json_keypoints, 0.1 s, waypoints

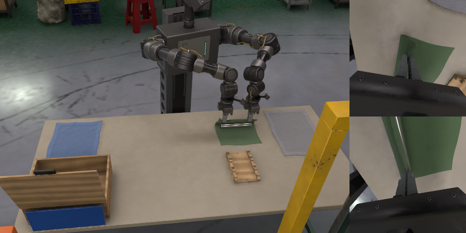R 549 -3 68, -1 0 -100, 95 -31 -1, 2. L 594 135 66, -1 0 -100, 95 -30 -1, 6. Base. Camera 1757 -858 1259, -71 32 -63, 40 92 1
{"right": {"points": [550.1, -2.6, 188.5, 538.6, 0.8, 68.6, 559.5, -5.9, 68.4]}, "left": {"points": [594.9, 135.3, 186.0, 606.4, 131.5, 65.9, 581.9, 139.3, 66.1]}, "base": [0.0, 0.0, 0.000]}

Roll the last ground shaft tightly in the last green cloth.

{"right": {"points": [565.1, -8.5, 173.7, 554.1, -4.7, 53.7, 577.2, -12.2, 53.8]}, "left": {"points": [609.2, 130.2, 172.1, 621.6, 127.0, 52.2, 597.9, 134.3, 52.1]}}
